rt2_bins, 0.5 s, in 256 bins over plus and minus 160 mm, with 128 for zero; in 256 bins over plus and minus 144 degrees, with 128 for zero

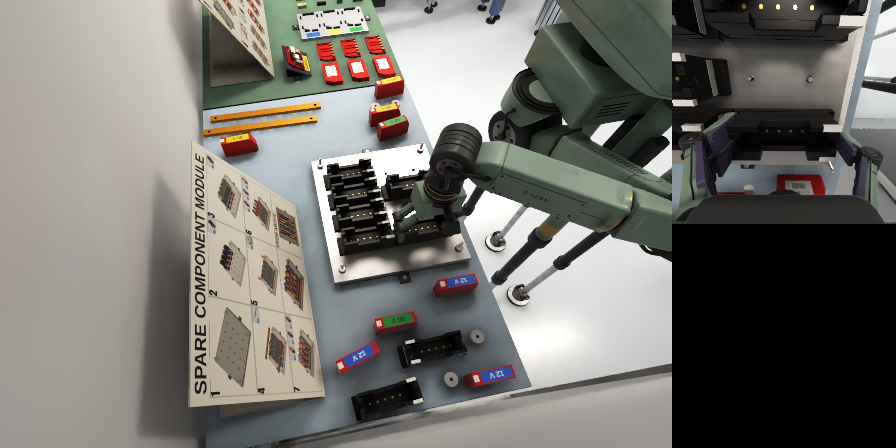R 485 156 907, 0 0 -100, -100 -1 0, 105. Base. Camera 734 491 1596, -8 -48 -87, -98 19 -2

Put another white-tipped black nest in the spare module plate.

0 128 129 128 128 128 128 0 128 128 128
